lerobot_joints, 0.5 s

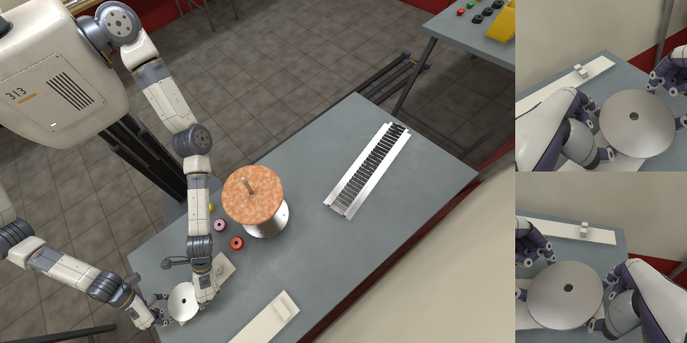R joints 21 32 -49 76 -164 31 -110, 573 -184 771, 10 41 -91, 97 -26 0, 32, tips 13 14 124, 14 79 125, 6 43 74, -10 40 66, -22 39 60. L joints 35 -1 -50 45 40 -29 20, 602 -77 772, -11 -40 -91, -97 26 0, 32, tips 14 -14 124, 15 -79 125, 7 -44 74, -10 -40 66, -21 -39 59. Torso joints 831. Base. Camera 796 190 1634, -45 17 -87, 59 80 -15
{"right_j1.pos": 20.7, "right_j2.pos": 32.1, "right_j3.pos": -48.5, "right_j4.pos": 76.3, "right_j5.pos": -163.8, "right_j6.pos": 31.2, "right_j7.pos": -110.3, "right_grip.pos": 33, "right_thumb_x.pos": 13.5, "right_thumb_y.pos": 14.5, "right_thumb_z.pos": 124.3, "right_index_x.pos": 14.3, "right_index_y.pos": 78.7, "right_index_z.pos": 125.1, "right_middle_x.pos": 6.0, "right_middle_y.pos": 43.2, "right_middle_z.pos": 74.4, "right_ring_x.pos": -9.9, "right_ring_y.pos": 40.3, "right_ring_z.pos": 66.1, "right_little_x.pos": -21.6, "right_little_y.pos": 39.4, "right_little_z.pos": 59.8, "left_j1.pos": 35.0, "left_j2.pos": -0.7, "left_j3.pos": -49.7, "left_j4.pos": 44.7, "left_j5.pos": 39.6, "left_j6.pos": -29.0, "left_j7.pos": 19.9, "left_grip.pos": 34, "left_thumb_x.pos": 13.8, "left_thumb_y.pos": -14.3, "left_thumb_z.pos": 123.9, "left_index_x.pos": 14.8, "left_index_y.pos": -79.3, "left_index_z.pos": 125.5, "left_middle_x.pos": 6.6, "left_middle_y.pos": -43.8, "left_middle_z.pos": 73.8, "left_ring_x.pos": -9.6, "left_ring_y.pos": -40.0, "left_ring_z.pos": 66.1, "left_little_x.pos": -21.4, "left_little_y.pos": -38.7, "left_little_z.pos": 59.4, "t1.pos": 831.4, "forward.pos": 0.0, "left.pos": 0.0, "turn_left.pos": 0.0}

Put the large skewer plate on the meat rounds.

{"right_j1.pos": 20.7, "right_j2.pos": 33.0, "right_j3.pos": -48.3, "right_j4.pos": 79.0, "right_j5.pos": -163.5, "right_j6.pos": 32.9, "right_j7.pos": -109.8, "right_grip.pos": 30, "right_thumb_x.pos": 18.6, "right_thumb_y.pos": 16.6, "right_thumb_z.pos": 124.3, "right_index_x.pos": 15.3, "right_index_y.pos": 76.8, "right_index_z.pos": 125.1, "right_middle_x.pos": 6.0, "right_middle_y.pos": 43.2, "right_middle_z.pos": 74.6, "right_ring_x.pos": -10.1, "right_ring_y.pos": 40.4, "right_ring_z.pos": 65.8, "right_little_x.pos": -21.4, "right_little_y.pos": 39.3, "right_little_z.pos": 60.0, "left_j1.pos": 34.5, "left_j2.pos": 0.4, "left_j3.pos": -49.3, "left_j4.pos": 48.4, "left_j5.pos": 37.7, "left_j6.pos": -31.1, "left_j7.pos": 22.1, "left_grip.pos": 13, "left_thumb_x.pos": 15.0, "left_thumb_y.pos": -24.4, "left_thumb_z.pos": 122.9, "left_index_x.pos": 15.8, "left_index_y.pos": -68.8, "left_index_z.pos": 124.4, "left_middle_x.pos": 6.6, "left_middle_y.pos": -43.8, "left_middle_z.pos": 70.8, "left_ring_x.pos": -9.6, "left_ring_y.pos": -40.0, "left_ring_z.pos": 63.1, "left_little_x.pos": -20.3, "left_little_y.pos": -38.7, "left_little_z.pos": 56.4, "t1.pos": 831.6, "forward.pos": 0.0, "left.pos": 0.2, "turn_left.pos": 0.0}
